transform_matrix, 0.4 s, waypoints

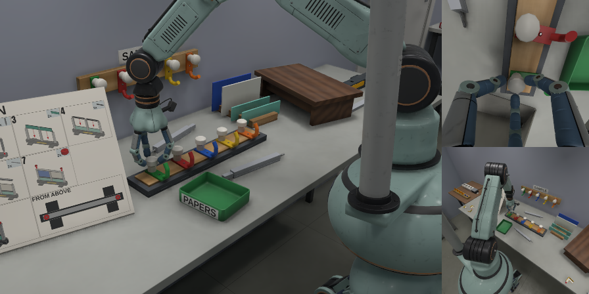R 478 264 72, -1 -1 -100, -93 36 0, 37, tips 0 -26 146, 23 13 146, -23 13 146. Base. Camera -363 905 662, 60 -65 -47, -72 -69 4
matrix: -0.360 -0.933 -0.005 0.478 -0.933 0.360 -0.008 0.264 0.009 0.002 -1.000 0.072; gripper: 0.037; thumb: 0.000 -0.026 0.146; index: 0.023 0.013 0.146; middle: -0.023 0.013 0.146
base: 0.000 0.000 0.000

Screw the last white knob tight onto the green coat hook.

matrix: 0.363 -0.932 -0.004 0.478 -0.932 -0.363 -0.003 0.264 0.001 0.005 -1.000 0.071; thumb: 0.000 -0.027 0.146; middle: -0.022 0.012 0.146
